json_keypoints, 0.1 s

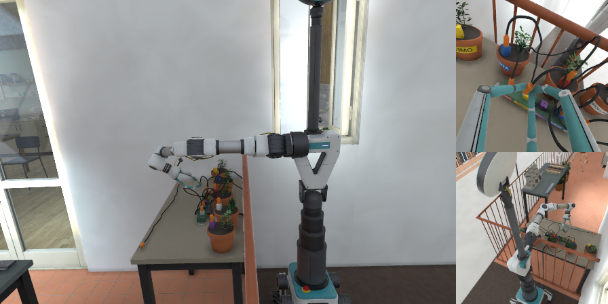R -166 -641 130, -15 81 -57, 99 10 -12, 6, tips 0 -20 197, 3 2 199, -4 2 200. Base. Camera 1339 -369 746, -96 -6 -27, -4 100 -6
{"arm": {"points": [-147.9, -738.4, 198.7, -179.2, -642.7, 132.1, -153.6, -640.1, 128.9], "thumb": [0.0, -20.4, 197.3], "index": [2.5, 1.9, 199.4], "middle": [-4.1, 1.6, 199.5]}, "base": [0.0, 0.0, 0.000]}

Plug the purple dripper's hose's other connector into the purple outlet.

{"arm": {"points": [-135.0, -729.4, 167.5, -181.0, -630.3, 107.9, -115.7, -621.3, 109.0], "thumb": [0.0, 7.3, 187.1], "index": [-35.1, -20.7, 174.5], "middle": [34.7, -19.9, 174.6]}, "base": [-0.1, 0.0, 0.000]}
